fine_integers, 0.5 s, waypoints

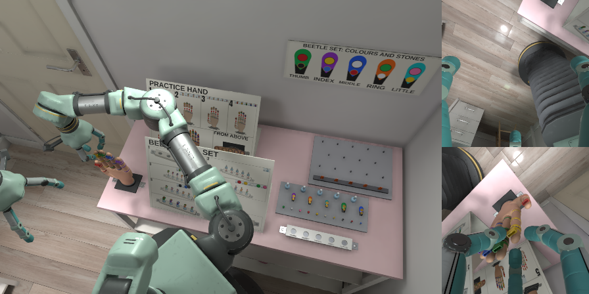R 584 -100 248, -2 -2 -100, 79 -61 0, 28, tips 0 -22 146, 19 11 147, -19 11 147. L 441 100 397, 0 0 -100, 0 -100 0, 142, tips 0 82 147, 71 -41 147, -71 -41 147. Base. Camera -131 -108 1149, 41 -28 -87, -68 -73 -8
58387,-9951,24774,28102,13806,-402,2761,0,-2179,14632,1886,1071,14650,-1903,1092,14657,44149,9995,39726,-31409,-13,35,14210,0,8200,14657,7109,-4105,14653,-7108,-4105,14653,0,0,0

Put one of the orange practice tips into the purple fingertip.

55144,-15973,30696,28781,12377,-87,2747,0,-2189,14632,1897,1005,14628,-1954,1075,14709,44138,10058,39745,-31398,-14,27,14210,0,8202,14656,7110,-4105,14652,-7109,-4105,14653,-11,-2,-1
